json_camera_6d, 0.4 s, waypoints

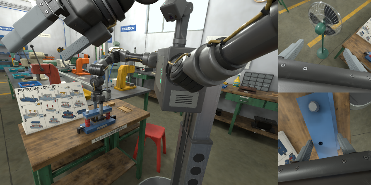R -291 125 942, -6 96 29, 72 24 -65, 67. L -169 -79 243, -83 53 13, 7 -14 99, 110. Base. Camera 536, 6 -95 -29
{"right": {"position": [-0.291, 0.125, 0.942], "rotation": [0.689, -0.172, 0.704, 0.722, 0.237, -0.649], "gripper": 0.067}, "left": {"position": [-0.169, -0.079, 0.243], "rotation": [-0.547, -0.833, -0.082, 0.066, -0.140, 0.988], "gripper": 0.110}, "base": [0.000, 0.000, 0.000]}

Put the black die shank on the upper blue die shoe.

{"right": {"position": [-0.291, 0.078, 0.943], "rotation": [0.619, -0.193, 0.761, 0.783, 0.221, -0.581], "gripper": 0.051}, "left": {"position": [-0.168, -0.079, 0.243], "rotation": [-0.547, -0.833, -0.082, 0.066, -0.140, 0.988], "gripper": 0.110}, "base": [0.000, 0.000, 0.000]}
